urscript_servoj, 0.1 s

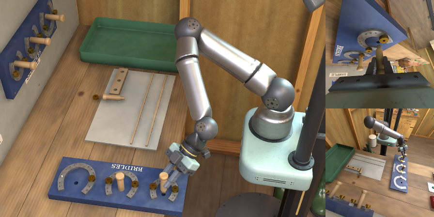R joints 20 63 82 140 50 -59 -83, 378 344 95, 50 51 -70, -71 70 0, 20. Torso joints 522. Base. Camera 193 1322 1373, 14 -71 -69, -98 -19 0
servoj([0.3489, 1.1047, 1.4225, 2.4494, 0.8665, -1.0264, -1.4567])
rq_move(208)
set_torso([0.522])
set_base([0.000, 0.000, 0.0000])

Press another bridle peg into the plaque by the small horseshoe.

servoj([0.3405, 1.1252, 1.4095, 2.4451, 0.8556, -1.0403, -1.4659])
rq_move(255)
